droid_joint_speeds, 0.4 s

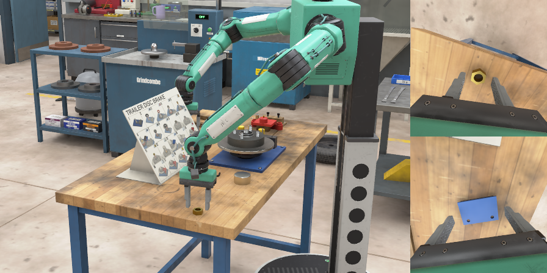R joints 77 43 -115 87 81 -55 -35, 587 -285 38, 1 1 -100, 100 -9 1, 104. L joints 79 65 -123 85 89 -47 -84, 517 522 27, 1 -1 -100, 96 -27 1, 54. Torso joints 836. Base. Camera 489 2236 806, 0 -95 -30, -100 0 0

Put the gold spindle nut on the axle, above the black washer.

[0.00, 0.00, 0.00, 0.00, 0.00, 0.00, 0.00, 0.05, -0.05, -0.04, 0.01, -0.05, 0.03, 0.03, -0.04, 0.51, 0.000, 0.000, 0.000, 0.000]
